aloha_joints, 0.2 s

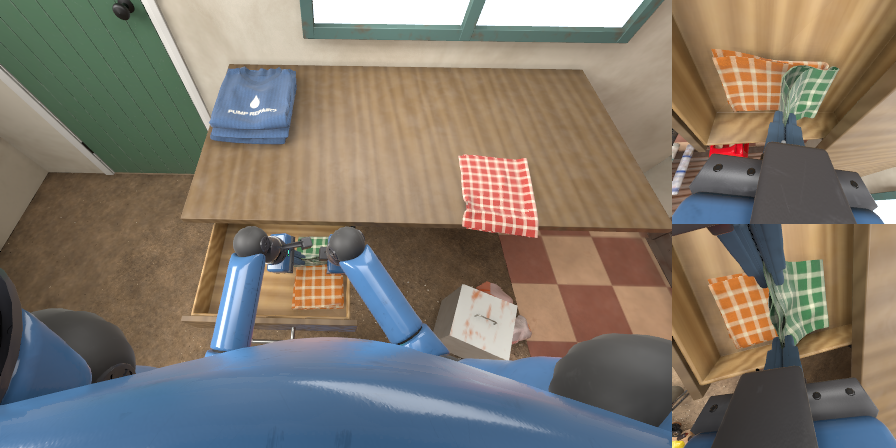R joints -37 -2 106 0 -89 -55, 397 26 812, 21 16 -97, 98 1 21, 5. L joints -4 -13 114 19 -87 94, 397 120 809, 20 -34 -92, 98 1 21, 6. Torso joints 688. Base. Camera 95 3 1595, 47 2 -88, 4 -100 0
[-0.069, -0.230, 1.990, 0.334, -1.519, 1.638, 0.06, -0.649, -0.037, 1.849, 0.003, -1.549, -0.951, 0.05, 0.688, 0.000, 0.000, 0.000]

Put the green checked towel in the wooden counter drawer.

[-0.080, -0.259, 1.966, 0.327, -1.488, 1.638, 0.04, -0.666, -0.064, 1.829, 0.010, -1.520, -0.932, 0.00, 0.688, 0.000, 0.000, 0.000]
